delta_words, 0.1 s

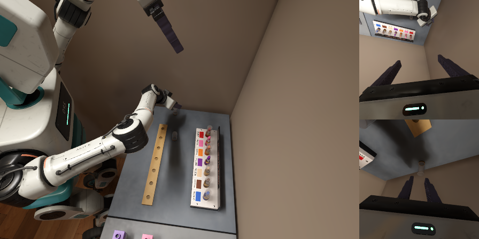R 17 775 713, 44 77 47, -73 0 69, 38. L -8 309 573, 48 87 14, -28 0 96, 128. Base. Camera 858, 4 79 62, 100 -5 0

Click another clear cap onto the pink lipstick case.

R left 2 down 7 away 2 tipaway 0 L right 0
